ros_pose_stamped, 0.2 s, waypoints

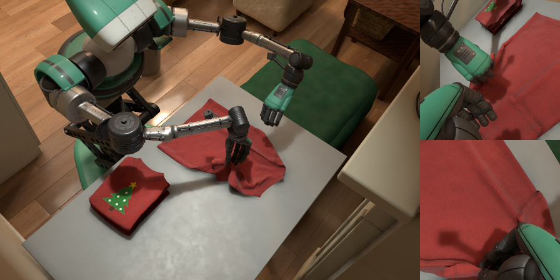R 602 12 834, 15 -49 -86, -17 84 -51, 0, tips 16 40 125, 22 53 126, 4 51 126, -13 47 122, -27 49 109. L 631 212 904, 7 -1 -100, 9 100 0, 28, tips 15 -26 124, 21 -68 125, 4 -68 125, -12 -68 122, -28 -70 109. Base. Camera 912 -602 1952, -30 47 -83, 80 60 5
right_pose: {position: {x: 0.6016, y: 0.0119, z: 0.8345}, orientation: {x: -0.101, y: 0.959, z: -0.260, w: 0.050}}
right_gripper: {position: 0.0000}
right_thumb: {thumb_x: 0.0158, thumb_y: 0.0395, thumb_z: 0.1251}
right_index: {index_x: 0.0218, index_y: 0.0528, index_z: 0.1264}
right_middle: {middle_x: 0.0042, middle_y: 0.0511, middle_z: 0.1255}
right_ring: {ring_x: -0.0125, ring_y: 0.0474, ring_z: 0.1218}
right_little: {little_x: -0.0271, little_y: 0.0487, little_z: 0.1089}
left_pose: {position: {x: 0.6308, y: 0.2118, z: 0.9035}, orientation: {x: 0.043, y: 0.998, z: -0.002, w: 0.037}}
left_gripper: {position: 0.0276}
left_thumb: {thumb_x: 0.0148, thumb_y: -0.0255, thumb_z: 0.1241}
left_index: {index_x: 0.0208, index_y: -0.0682, index_z: 0.1248}
left_middle: {middle_x: 0.0038, middle_y: -0.0681, middle_z: 0.1249}
left_ring: {ring_x: -0.0125, ring_y: -0.0681, ring_z: 0.1215}
left_little: {little_x: -0.0278, little_y: -0.0703, little_z: 0.1089}
base: {forward: 0.0000, left: 0.0000, turn_left: 0.000}

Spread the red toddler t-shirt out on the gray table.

right_pose: {position: {x: 0.6014, y: 0.0133, z: 0.8312}, orientation: {x: -0.100, y: 0.963, z: -0.246, w: 0.050}}
right_thumb: {thumb_x: 0.0202, thumb_y: 0.0787, thumb_z: 0.1037}
right_index: {index_x: 0.0191, index_y: 0.0301, index_z: 0.1159}
right_middle: {middle_x: 0.0049, middle_y: 0.0405, middle_z: 0.1200}
right_ring: {ring_x: -0.0125, ring_y: 0.0478, ring_z: 0.1217}
right_little: {little_x: -0.0270, little_y: 0.0487, little_z: 0.1089}
left_pose: {position: {x: 0.6308, y: 0.2117, z: 0.9035}, orientation: {x: 0.043, y: 0.998, z: -0.002, w: 0.037}}
left_gripper: {position: 0.0278}
left_thumb: {thumb_x: 0.0150, thumb_y: -0.0249, thumb_z: 0.1241}
left_index: {index_x: 0.0208, index_y: -0.0681, index_z: 0.1248}
left_middle: {middle_x: 0.0038, middle_y: -0.0680, middle_z: 0.1250}
left_ring: {ring_x: -0.0130, ring_y: -0.0684, ring_z: 0.1218}
left_little: {little_x: -0.0277, little_y: -0.0704, little_z: 0.1089}
